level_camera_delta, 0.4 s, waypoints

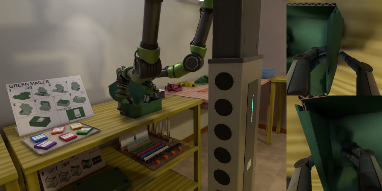R 38 352 1272, 3 100 3, -74 4 -67, 34, tips 0 -26 145, 12 26 146, -12 26 146. L -123 335 1131, 18 97 19, -72 26 -65, 29, tips 0 20 144, 12 -26 146, -12 -26 146. Base. Camera 373, -1 21 98, 100 7 0

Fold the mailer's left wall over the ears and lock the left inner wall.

R499508498501500499507t500503499i500511503m500509503 L496504497506500493479t500493498i500508499m500511499 B500500500
